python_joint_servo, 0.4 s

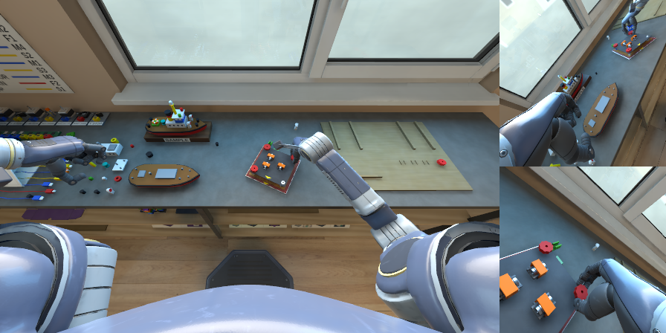R joints 52 40 -81 99 14 -76 46, 520 -184 46, 0 0 -100, 99 -14 0, 22, tips 14 29 124, 24 65 125, 6 66 125, -10 43 56, -22 42 51. L joints 102 64 -59 106 92 -94 -31, 344 421 232, 0 -1 -100, -88 48 0, 21, tips 17 -22 107, 17 -72 108, 6 -43 74, -10 -40 66, -21 -39 60. Torso joints 564. Base. Head 0 57. Camera 102 2 632, 54 0 -84, 0 -100 0
right.servo_j([0.902, 0.697, -1.419, 1.733, 0.249, -1.330, 0.802])
right.gripper.move(0.022)
right.move_thumb(0.014, 0.029, 0.124)
right.move_index(0.024, 0.065, 0.125)
right.move_middle(0.006, 0.066, 0.125)
right.move_ring(-0.010, 0.043, 0.056)
right.move_little(-0.022, 0.042, 0.051)
left.servo_j([1.782, 1.115, -1.028, 1.853, 1.598, -1.637, -0.540])
left.gripper.move(0.021)
left.move_thumb(0.017, -0.022, 0.107)
left.move_index(0.017, -0.072, 0.108)
left.move_middle(0.006, -0.043, 0.074)
left.move_ring(-0.010, -0.040, 0.066)
left.move_little(-0.021, -0.039, 0.060)
torso.move(0.564)
base.move(0.000, 0.000, 0.000)
head.move(0.000, 1.000)

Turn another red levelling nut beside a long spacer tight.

right.servo_j([0.950, 0.727, -1.430, 1.741, 0.354, -1.268, 0.657])
right.gripper.move(0.025)
right.move_thumb(0.013, 0.028, 0.124)
right.move_index(0.024, 0.067, 0.125)
right.move_middle(0.006, 0.068, 0.125)
right.move_ring(-0.010, 0.043, 0.055)
right.move_little(-0.021, 0.042, 0.051)
left.move_middle(0.006, -0.043, 0.075)
left.move_ring(-0.010, -0.041, 0.067)
left.move_little(-0.021, -0.038, 0.059)
